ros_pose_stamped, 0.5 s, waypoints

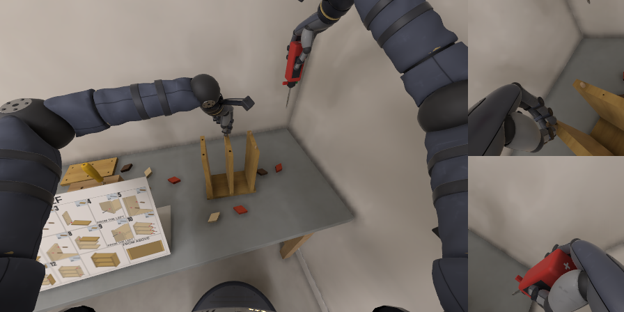R 702 -198 483, 0 0 -100, 97 25 0, 34, tips 25 29 122, 23 79 125, 4 78 125, -12 65 120, -27 73 109. L 602 27 292, 0 0 -100, -97 26 0, 0, tips 15 -39 124, 24 -54 125, 6 -54 125, -10 -41 64, -21 -39 58. Base. Head 0 47. Camera 130 0 670, 68 0 -73, 0 -100 0
right_pose: {position: {x: 0.7018, y: -0.1985, z: 0.4828}, orientation: {x: -0.614, y: -0.789, z: -0.002, w: 0.001}}
right_gripper: {position: 0.0342}
right_thumb: {thumb_x: 0.0254, thumb_y: 0.0291, thumb_z: 0.1224}
right_index: {index_x: 0.0225, index_y: 0.0788, index_z: 0.1255}
right_middle: {middle_x: 0.0043, middle_y: 0.0778, middle_z: 0.1254}
right_ring: {ring_x: -0.0121, ring_y: 0.0652, ring_z: 0.1204}
right_little: {little_x: -0.0271, little_y: 0.0726, little_z: 0.1094}
left_pose: {position: {x: 0.6024, y: 0.0270, z: 0.2923}, orientation: {x: -0.609, y: 0.794, z: 0.002, w: 0.000}}
left_gripper: {position: 0.0000}
left_thumb: {thumb_x: 0.0150, thumb_y: -0.0388, thumb_z: 0.1242}
left_index: {index_x: 0.0236, index_y: -0.0537, index_z: 0.1253}
left_middle: {middle_x: 0.0065, middle_y: -0.0537, middle_z: 0.1249}
left_ring: {ring_x: -0.0095, ring_y: -0.0405, ring_z: 0.0642}
left_little: {little_x: -0.0211, little_y: -0.0391, little_z: 0.0575}
base: {forward: 0.0000, left: 0.0000, turn_left: 0.000}
head: {pan: 0.000, tilt: 0.821}

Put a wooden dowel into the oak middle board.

right_pose: {position: {x: 0.7014, y: -0.1982, z: 0.4841}, orientation: {x: -0.614, y: -0.789, z: -0.002, w: 0.000}}
right_gripper: {position: 0.0187}
right_thumb: {thumb_x: 0.0262, thumb_y: 0.0750, thumb_z: 0.0941}
right_index: {index_x: 0.0202, index_y: 0.0424, index_z: 0.1142}
right_middle: {middle_x: 0.0050, middle_y: 0.0656, middle_z: 0.1223}
right_little: {little_x: -0.0271, little_y: 0.0727, little_z: 0.1094}
left_pose: {position: {x: 0.6020, y: 0.0276, z: 0.2917}, orientation: {x: -0.609, y: 0.793, z: 0.003, w: 0.000}}
left_gripper: {position: 0.0101}
left_thumb: {thumb_x: 0.0150, thumb_y: -0.0331, thumb_z: 0.1242}
left_index: {index_x: 0.0236, index_y: -0.0603, index_z: 0.1253}
left_middle: {middle_x: 0.0065, middle_y: -0.0607, middle_z: 0.1248}
left_ring: {ring_x: -0.0096, ring_y: -0.0406, ring_z: 0.0651}
left_little: {little_x: -0.0211, little_y: -0.0391, little_z: 0.0589}
base: {forward: 0.0003, left: 0.0000, turn_left: 0.000}
